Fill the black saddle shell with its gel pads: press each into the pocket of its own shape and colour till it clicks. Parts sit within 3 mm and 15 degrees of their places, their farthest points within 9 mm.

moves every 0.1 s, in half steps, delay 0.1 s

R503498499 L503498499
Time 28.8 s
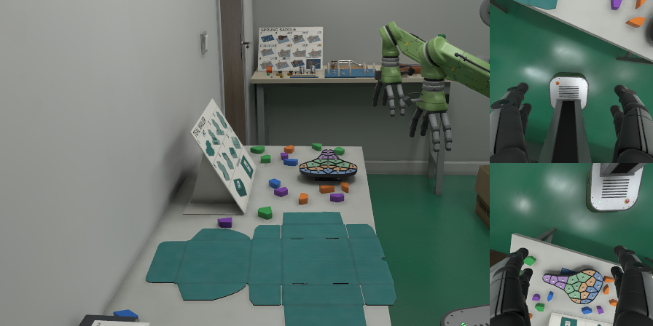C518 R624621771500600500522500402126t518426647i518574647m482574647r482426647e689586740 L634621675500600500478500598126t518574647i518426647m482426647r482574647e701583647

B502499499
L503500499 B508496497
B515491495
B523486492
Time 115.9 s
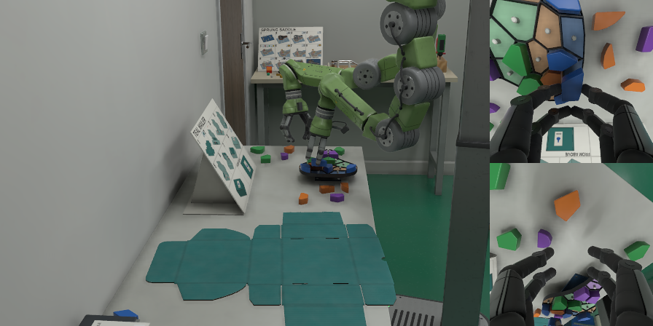C518 R546657806510597478592499539051t518466647i518533647m482533646r482467646e608592780 L554653734477597503486499401025t519520646i518479646m482494641r482506641e609614670

R476532558503480504500
R487524534503486504500
R495512513
R500502500502498501500
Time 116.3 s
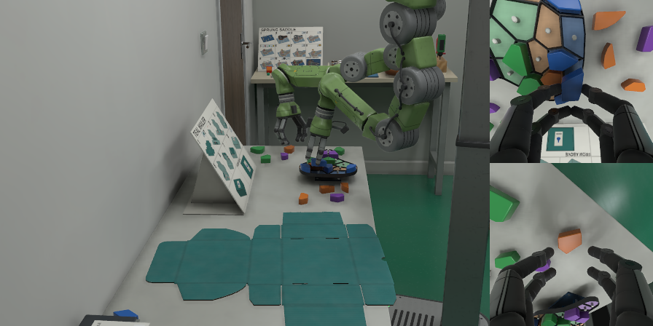C518 R542663817512597479587500549051t518466647i518533647m482533646r482467646e599587789 L554653734477597503486499401025t519520646i518479646m482494641r482506641e609614670

hold
hold
R502500496 L501500498
hold
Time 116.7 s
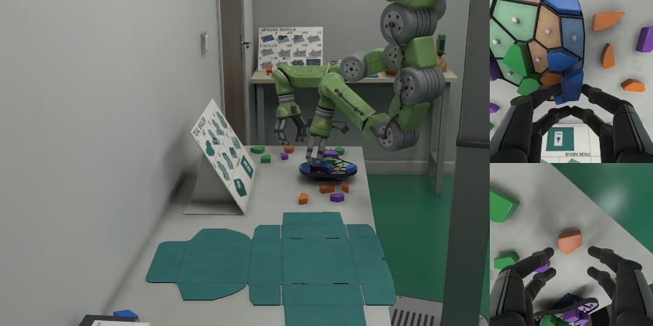C518 R542663817512597480587500550051t518466647i518533647m482533646r482467646e599587789 L554653734477597503486499401025t519520646i518479646m482494641r482506641e609614670

hold
hold
R501508498 L500508491515502497500
R499518497 L499516486531502496500
R499526497 L498520483539500495500
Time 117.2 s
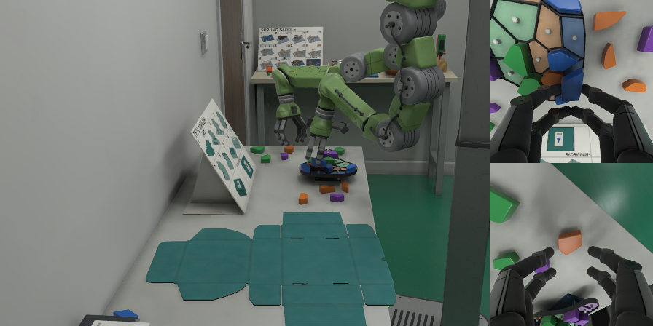C518 R542664817512597480587500550051t518466647i518533647m482533646r482467646e599588789 L554654734478597506486503401025t519520646i518479646m482494641r482506641e610614668

R500526496t500503500i500497500m500497500r500503500 L499518486537500495500t500489497i500516495m500504499r500496499
R501518498t500508500i500491500m500492500r500508500 L500514491524500497500t500496499i500506499m500501500r500499500
R503510499t500512500i500488500m500488500r500512500 L502508496t500501500i500499500m500499500r500501500
Rt500503499i500496499m500496499r500504499 L502504501i500499500
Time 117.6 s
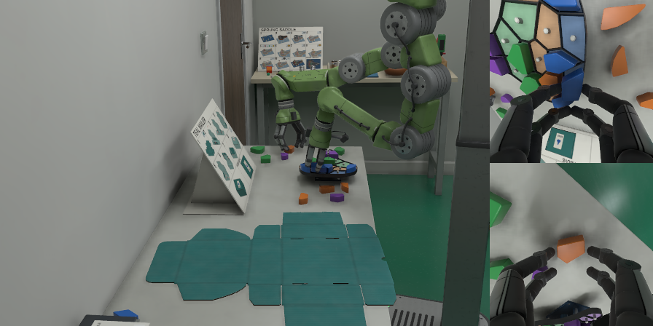C518 R542669817512597480587500550045t518469647i518531647m482531646r482469646e597588790 L554658732481594529486527405026t519521647i518479647m482493642r482507642e618616659

Rt500506498i500490497m500492498r500508498 Lt500502500i500498500m500498500r500502500
Rt500511496i500482494m500487495r500513495 Lt500502500i500498500m500497500r500503500
R501500498t500514496i500480494m500484495r500516495 L503498499t500503500i500496500m500497500r500503500
Rt500516496i500479494m500486496r500514496 L503488504486500501500i500495500
